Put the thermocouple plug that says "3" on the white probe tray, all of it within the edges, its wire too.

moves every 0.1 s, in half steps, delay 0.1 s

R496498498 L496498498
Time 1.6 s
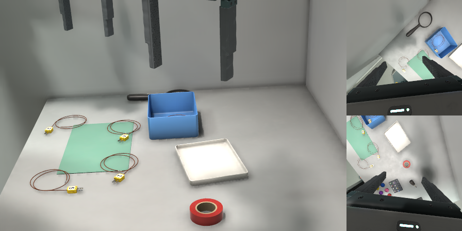C525 R500584467500600500583500445128e473479394 L437600595500600500583500445128e353542605

Re507518494
Re511538485
Re513558475
Re516568474
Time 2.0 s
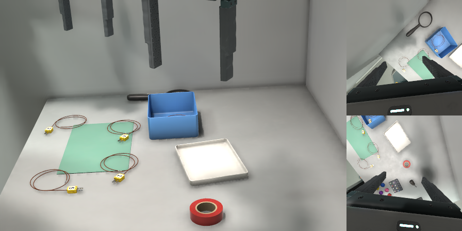C525 R500584467500600500583500445128e474481393 L437600595500600500583500445128e353542605

Re515572476
Re515570480
Re514568482
Re514566487
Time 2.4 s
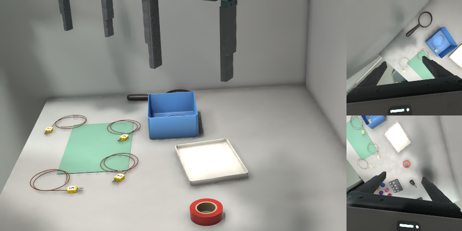C525 R500584466500600500583500445128e475491389 L437601595500600500583500445128e353542605

Re514564488
Re512560492
Re511556494
Re511552496
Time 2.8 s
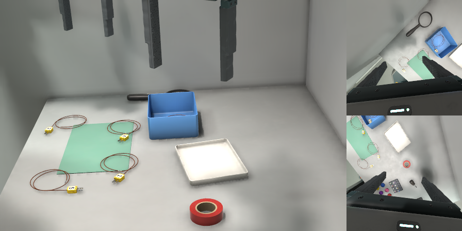C525 R500584466500600500583500445128e476500386 L437601595500600500583500445128e353542605

Re510548498
Re509544499
Re509544499
Re508538501
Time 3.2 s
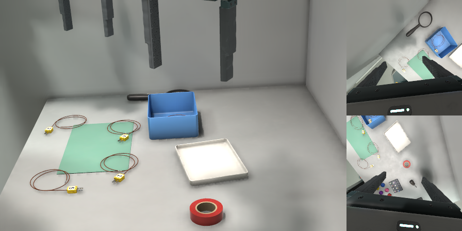C525 R500584466500600500583500445128e477509385 L437601595500600500583500445128e353542605

Re508538501
hold
Re507532503
Re507534503
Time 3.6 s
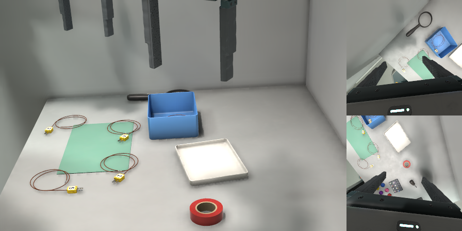C525 R500584466500600500583500445128e478512384 L437600595500600500583500445128e353542605

R497500507500498500460
R493508525500496500460
R488518549500494500460
R482532582500490500460 L497498501
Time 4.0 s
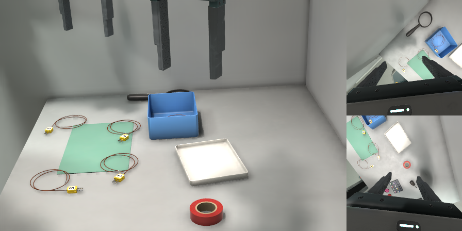C525 R499585468499600500584500446079e479517385 L437600595500600500583500445128e353542605

R478542606500488500460
R476548620500486500476
R474552626501486498500
R473552628501484498500
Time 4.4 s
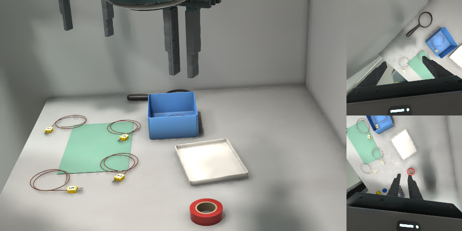C525 R497592485499600500587501451026e488525398 L437601595500600500583500445128e353542605

R473552628501484498500
R473552628501484498500
R472552630501484498500e529566635
R472552630501484498500
